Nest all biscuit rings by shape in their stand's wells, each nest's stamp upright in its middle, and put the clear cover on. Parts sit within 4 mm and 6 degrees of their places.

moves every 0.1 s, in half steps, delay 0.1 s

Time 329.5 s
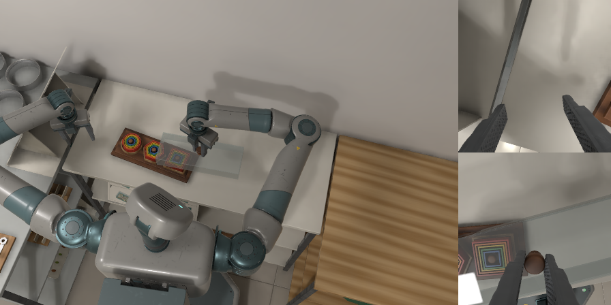C564 R481874430500600499582499443027e562817423 L372892446500600500597500522079e311813387

R365504529500516502500
R365504529500514502500
R369504529502514502500
R383504526502512502500
R406504521502510502500
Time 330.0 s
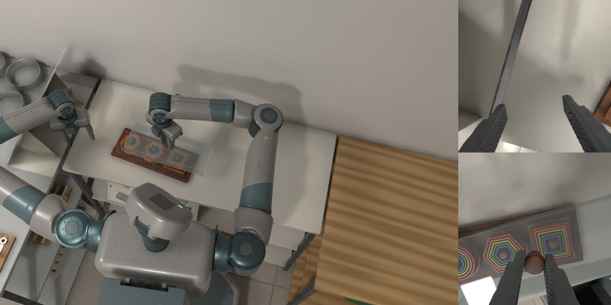C564 R452875436500600499575499434027e533817429 L372892446500600500597500522079e311813387

R443502513
R475498506
hold
R502496498
hold
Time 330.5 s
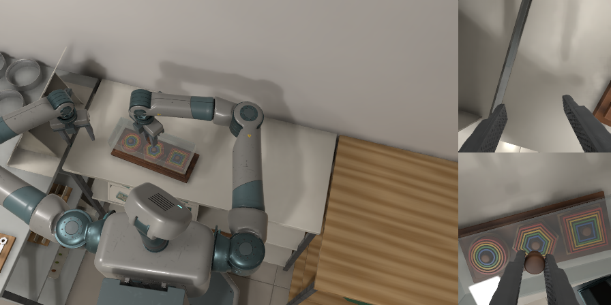C564 R441876439500600500572500431027e526817429 L372892446500600500597500522079e311813387

hold
hold
hold
R506496497
hold
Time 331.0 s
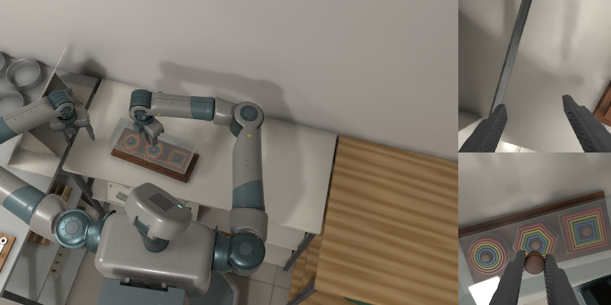C564 R442876439500600500572500431027e526817429 L372892446500600500597500522079e311813387

hold
hold
hold
R502526498
R502552500
R504562499
